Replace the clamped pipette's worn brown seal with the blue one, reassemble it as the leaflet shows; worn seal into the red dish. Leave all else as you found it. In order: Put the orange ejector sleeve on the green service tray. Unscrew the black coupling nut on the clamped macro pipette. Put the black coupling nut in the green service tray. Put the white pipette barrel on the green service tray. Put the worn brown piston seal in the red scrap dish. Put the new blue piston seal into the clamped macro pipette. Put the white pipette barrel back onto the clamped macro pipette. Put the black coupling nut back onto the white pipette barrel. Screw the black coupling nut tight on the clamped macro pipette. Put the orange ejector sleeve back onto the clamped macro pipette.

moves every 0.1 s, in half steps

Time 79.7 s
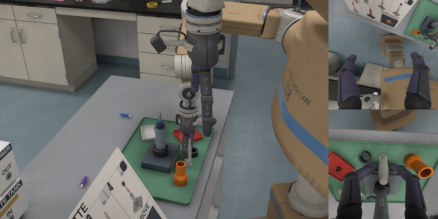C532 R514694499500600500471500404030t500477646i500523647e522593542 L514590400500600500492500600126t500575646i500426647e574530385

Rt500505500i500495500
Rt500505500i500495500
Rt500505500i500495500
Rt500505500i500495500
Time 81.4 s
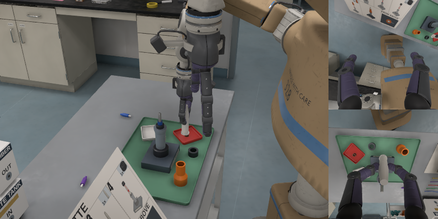C532 R511660500500600499471499404016t500484645i500517646e529572547 L514590400500600500492500600126t500575646i500426647e574531385

R483402505e529432493
R476408505e531434485
R460430512
R442454517
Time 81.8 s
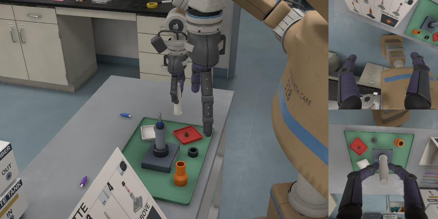C532 R504643502500600499471500404016t500484645i500517646e535559545 L514590400500600500492500600126t500575646i500426647e574530385

R433478520
R437496519
R457510515
R478518509
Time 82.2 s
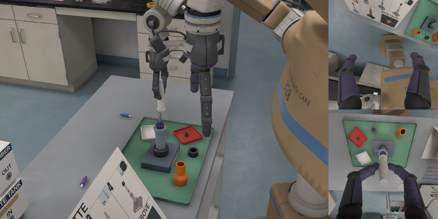C532 R493643505501600499471500404016t500484645i500517646e533560541 L513590400500600500492500600126t500575646i500426647e574530385

R493512503
hold
R504498499501500502500
hold
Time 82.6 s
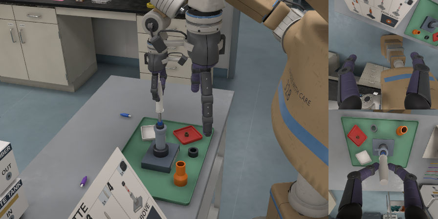C532 R492645506500600500471500404016t500484645i500517646e532561541 L514590400500600500492500600126t500575646i500426647e574530385

hold
hold
R504502499
R504506499
R504508499
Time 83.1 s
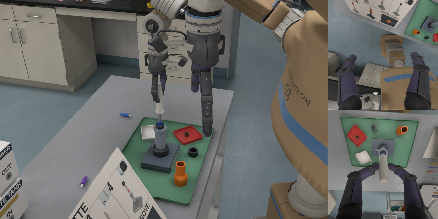C532 R492646506500600500471500404016t500484645i500517646e532562541 L514590400500600500492500600126t500575646i500426647e574530385

R504508499
R504508499
R502508499
R502508499
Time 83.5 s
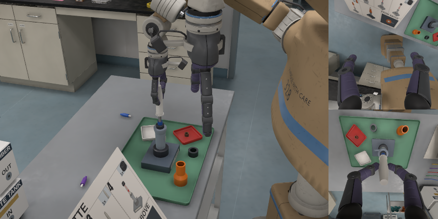C532 R491648506500600500471500404016t500484645i500517646e531563541 L514590400500600500492500600126t500575646i500426647e574530385

R504508499
R504508499
R504506499
R502506499
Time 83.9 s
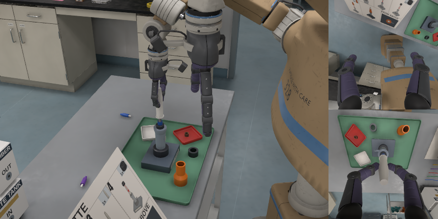C532 R492650506500600500471500404016t500484645i500517646e530564541 L514590400500600500492500600126t500575646i500426647e574530385

R504508499
R504508499
R504508499
R502508499
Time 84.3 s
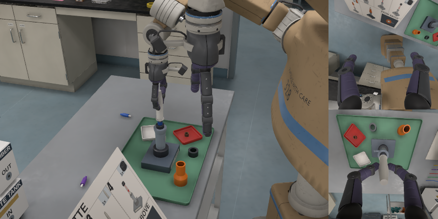C532 R492653506500600500471500404016t500484645i500517646e530566542 L514590400500600500492500600126t500575646i500426647e574530385

R502508499
R504508499
R504508499
R504508499
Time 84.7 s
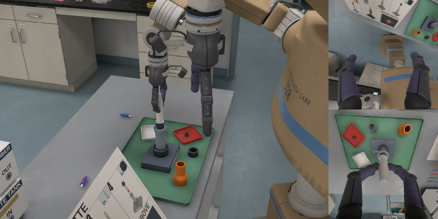C532 R492655506500600500471500404016t500484645i500517646e529567542 L514590400500600500492500600126t500575646i500426647e574530385

R502508499e498500494
R504508499
R504506499
R504508499
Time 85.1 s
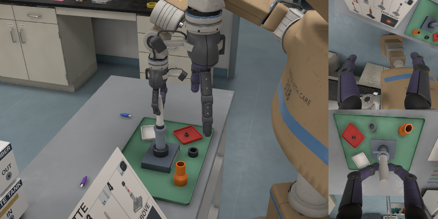C532 R492657506500600500471500404016t500484645i500517646e529567541 L514590400500600500492500600126t500575646i500426647e574530385

R502506499
R504496499
R504496499
hold
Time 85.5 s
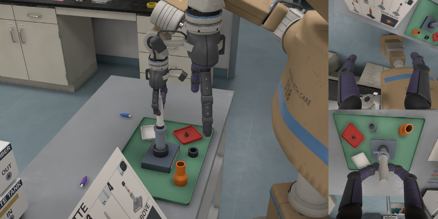C532 R492658506500600500471500404016t500484645i500517646e529568542 L514590400500600500492500600126t500575646i500426647e574530385

R502498499
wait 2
Rt500512496
Rt500506498i500491497
Rt500499500i500501500
R504498499t500498500i500502500
Rt500496500i500504500
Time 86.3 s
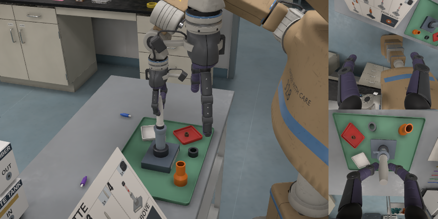C532 R492658506500600500471500404020t500482646i500518646e529568542 L514590400500600500492500600126t500575646i500426647e574530385

Rt500488500i500511500
Rt500484500i500516500
Ri500513500
Rt500494500i500507500
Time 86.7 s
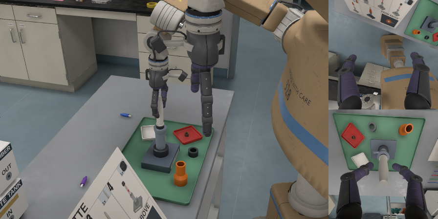C532 R492658506500600500471500404048t500467646i500532646e529568542 L514590400500600500492500600126t500575646i500426647e574530385

hold
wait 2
R504496499
R519494494
R542490487
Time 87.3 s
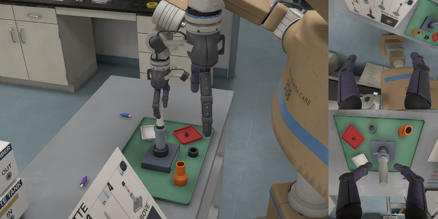C532 R494657505500600500471500404051t500466646i500533646e529567542 L513590400500600500492500600126t500575646i500426647e574530385

R561498486
R572514493
R571540504
R562562516
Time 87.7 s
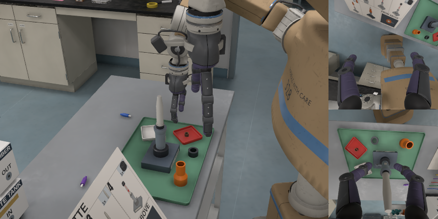C532 R508663505500600500471500404051t500466646i500534646e531569548 L514590400500600500492500600126t500575646i500426647e574530385

R554580522e492544523
R546590523
R538596519
R532604515e486588512
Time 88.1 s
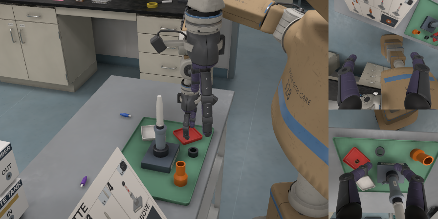C532 R517683510500600500471500404051t500465646i500534646e528580552 L514590400500600500492500600126t500575646i500426647e574530385

R523590510e490582506
R518572508e495566509
R510544504e499542507
Re500522500
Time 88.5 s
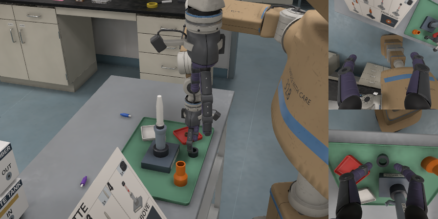C532 R519697511501600500471500404051t500465646i500534646e527594554 L514590400500600500492500600126t500575646i500426647e574530385

R504502499
hold
hold
R502504499
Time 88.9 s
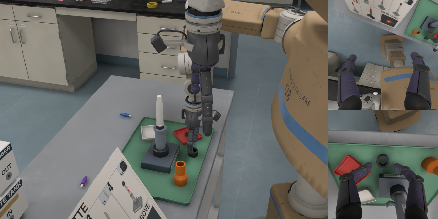C532 R519697511500600500471500404051t500465646i500534646e527595554 L514590400500600500492500600126t500575646i500426647e574531385

R504516499
R504520499
R502520499
R502514499501500502500
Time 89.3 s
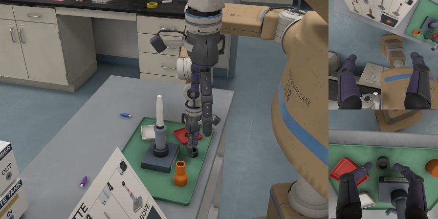C532 R519702512500600500471500404051t500465646i500534646e527598553 L514590400500600500492500600126t500575646i500426647e574531385

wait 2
R502496499
hold
Rt500505500i500495500
hold
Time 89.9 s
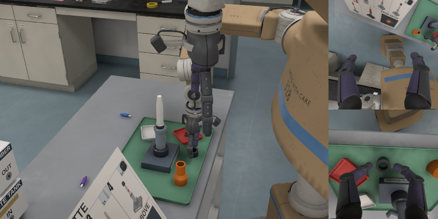C532 R519703512500600500471500404050t500466646i500533646e527599553 L514590400500600500492500600126t500575646i500426647e574531385

Rt500505500
Rt500505500i500495500
Rt500505500i500495500
Rt500505500i500495500
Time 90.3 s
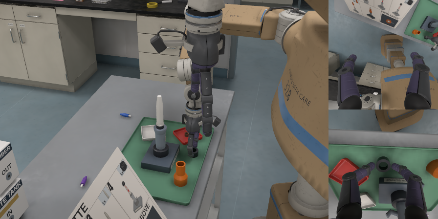C532 R519703512500600500471500404037t500473646i500527646e527599553 L514590400500600500492500600126t500575646i500426647e574531385

Rt500505500i500495500
Rt500505500i500495500
Rt500502499i500496499
Rt500506498i500490497
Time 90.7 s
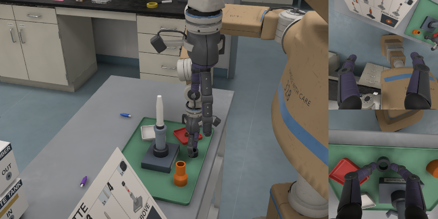C532 R519703512500600500471500404032t500476646i500524647e527599553 L514590400500600500492500600126t500575646i500426647e574531385

Rt500510496i500484494
Rt500511497
R502492499t500512496i500484495
R502470499
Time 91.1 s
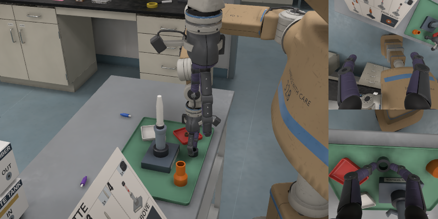C532 R519702512500600500471500404030t500477646i500523646e527599553 L514590400500600500492500600126t500575646i500426647e574531385

R501442497500498500500
R501416497500486500500t500511497
R497398497500468500500e512426508
R492392497502444499500
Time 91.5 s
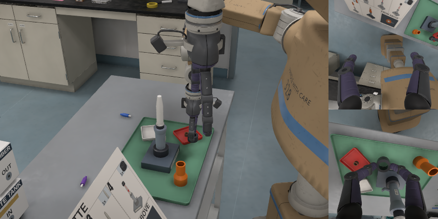C532 R518684511499600499487499401030t500477646i500523646e529588556 L514590400500600500493500600126t500575646i500426647e574530385

R487394494502422499500
R484400493502408499500
R484404493502402499500
R484406493502398499500e522436491
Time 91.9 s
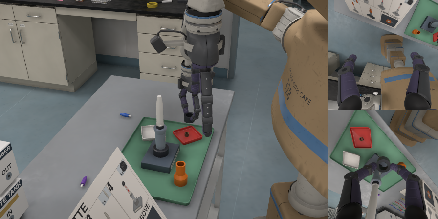C532 R515663511499600500551500414030t500477646i500523646e533573556 L514590400501600500492500600126t500575646i500426647e574530385

R483406494502398499500e524438490
R483406494502400499500e525442486
R483408494502400499500e523446482
R478418494502400499500e526440473
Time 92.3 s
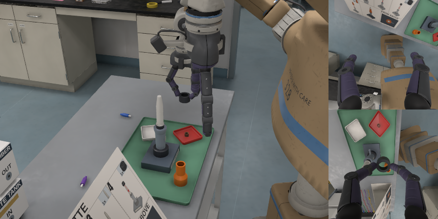C532 R511644510500600500596500471030t500477646i500523646e539561554 L514590400500600500492500600126t500575646i500426647e574530385

R470428490500400500500e519444462
R457448489500400500500e506462455
R441464487500400500500e489480446
R436486487501412502500e476498445
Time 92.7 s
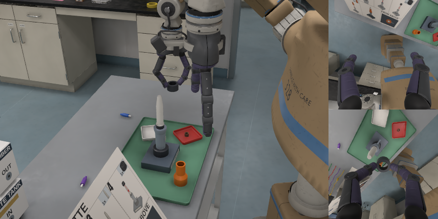C532 R500634508501600500591500541030t500477646i500523646e541552546 L514590400500600500492500600126t500575646i500426647e574531385

R439500488501424502500
R460512490501448502500
R478516494501470502500
R492510497501486502500
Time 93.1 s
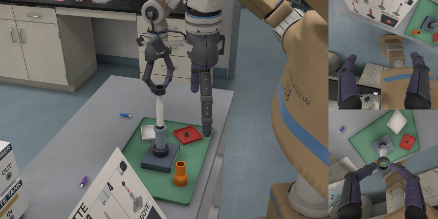C532 R492637506501600500572499569030t500477646i500523646e537553538 L513590400500600500492500600126t500575646i500426647e574530385

hold
R504500499499500503500
hold
hold
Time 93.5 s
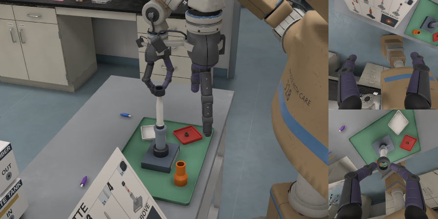C532 R492637506500600500572500570030t500477646i500523646e536554538 L514590400500600500492500600126t500575646i500426647e574530385

R502508499500480500500
R501520502500454500500e485518500
R503534501500432500500e480526504
R502542499501416502500e481530506
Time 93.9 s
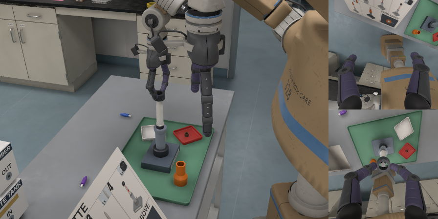C532 R491643506500600500542500591030t500477646i500523646e534556539 L514590400500600500492500600126t500575646i500426647e574530385

R502546499501408502500e479534506
R502548499501406502500e480536504
R504546499500408500500e480536504
R504548500500406500500e484532502
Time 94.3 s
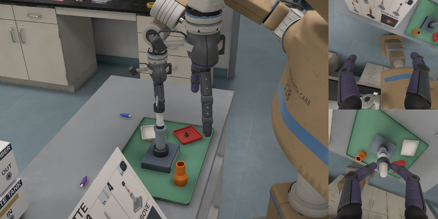C532 R491654506500600500475500597030t500477646i500523646e530563540 L514590400500600500492500600126t500575646i500426647e574530385

R502546499498406501500e484534502
R502546499499410503500e485530500
R502536499501426502500
R502526499501444502500
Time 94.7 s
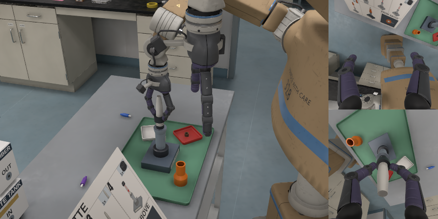C532 R491663506500600500425500566030t500477646i500523646e528568540 L514590400500600500492500600126t500575646i500426647e574530385

R502512499500470500500
R502502499
hold
hold
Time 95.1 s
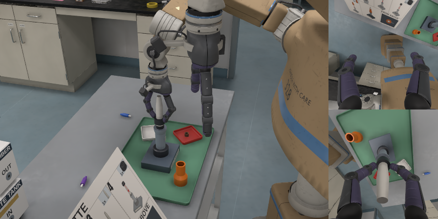C532 R491664506500600500419500559030t500477646i500523646e527569540 L514590400500600500492500600126t500575646i500426647e574530385

hold
R503500501
R503504501
R502508499
R502508499
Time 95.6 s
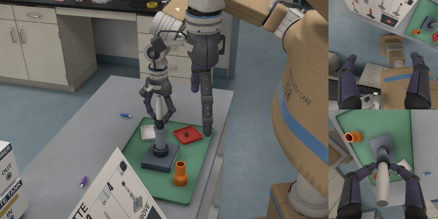C532 R491666506500600500419500559030t500476646i500523646e527570540 L514590400500600500492500600126t500575646i500426647e574530385

R502506499
R502506499
R502508499
R502496499
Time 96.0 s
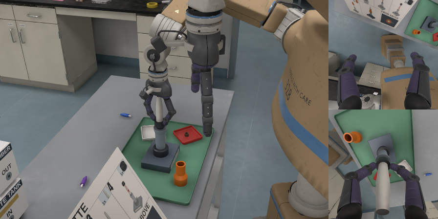C532 R491667506500600500419500559030t500476646i500522646e527571540 L514590400500600500492500600126t500575646i500426647e574530385

hold
hold
R502494499i500486496
hold
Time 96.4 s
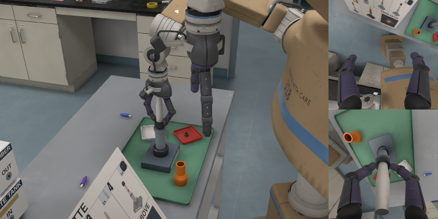C532 R491667506500600500419500559030t500476646i500522646e527571540 L513590400500600500492500600126t500575646i500426647e574530385

hold
hold
R504498499
R504500499
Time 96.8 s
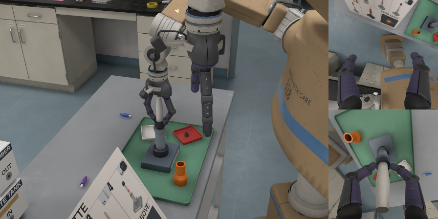C532 R491667506500600500419500559030t500476646i500523646e527571540 L514590400500600500492500600126t500575646i500426647e574530385

hold
R504500499
R504502499
hold
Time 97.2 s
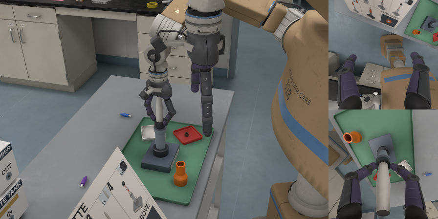C532 R491667506500600500419500559030t500477646i500523646e527571540 L514590400500600500492500600126t500575646i500426647e574530385

hold
R502498499
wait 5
R504498500500544500500
R504498500500590500500
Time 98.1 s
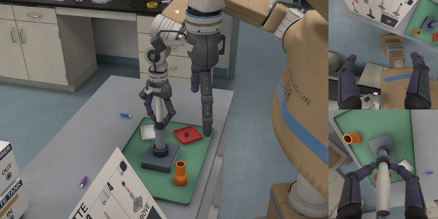C532 R491667506500600500427500568030t500477646i500523646e527572540 L514590400500600500492500600126t500575646i500426647e574530385

R504498500500612500500
R504498500500612500500
R504498500500612500500
R504498500500612500500
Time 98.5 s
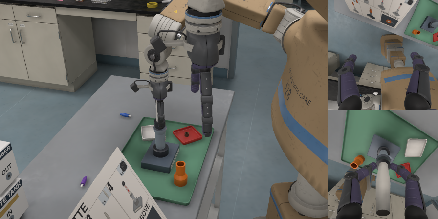C532 R491667506500600500489500599030t500477646i500523646e526576543 L513590400500600500492500600126t500575646i500426647e574530385

R504498500499612498500
R504498500499612498500
R504498499500614500500e496508495
R504498499502612499500e497500493
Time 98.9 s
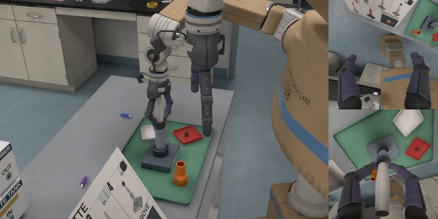C532 R491667506500600500573500568030t500476646i500523646e525579544 L513590400500600500492500600126t500575646i500426647e574530385

R506498498500612500500e499494492
R504498499499614498500
R504498499499612498500e498502494
R504498499499614498500e498500494
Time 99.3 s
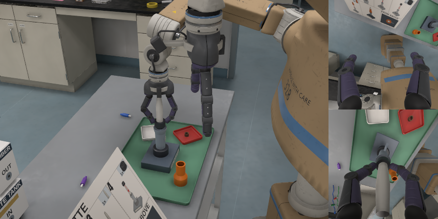C532 R491667506500600500600500493030t500476646i500523646e525579544 L514590400500600500492500600126t500575646i500426647e574530385

R506498498500612500500
R504498499500614500500e498500494
R503498497500614500500
R503498497500610500500e497502493
